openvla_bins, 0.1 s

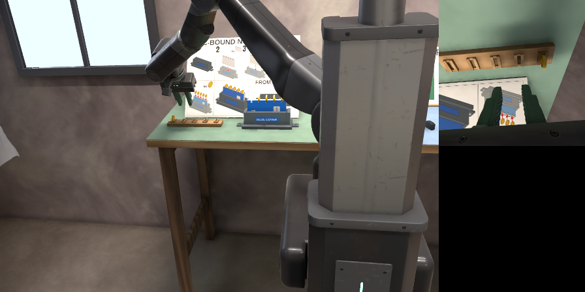R -120 -156 1434, 17 57 80, -98 -1 22, 26. Base. Camera 551, -7 -90 -42

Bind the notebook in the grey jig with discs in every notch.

119 130 131 129 128 128 60 128 128 128
